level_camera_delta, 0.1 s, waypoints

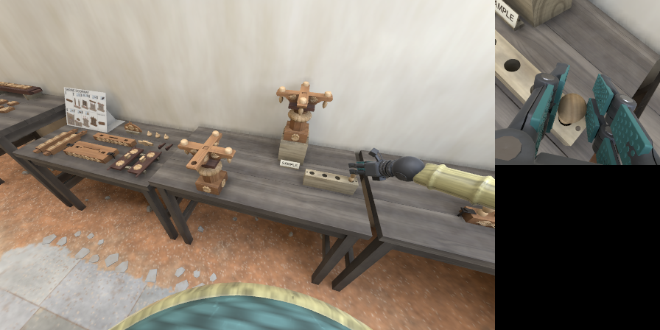R 507 590 623, -18 66 73, 97 0 23, 30. Base. Head 9 43. Camera 736, 0 68 74, 100 0 0

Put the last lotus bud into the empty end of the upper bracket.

R492481500500499500470 B500500500 E499500
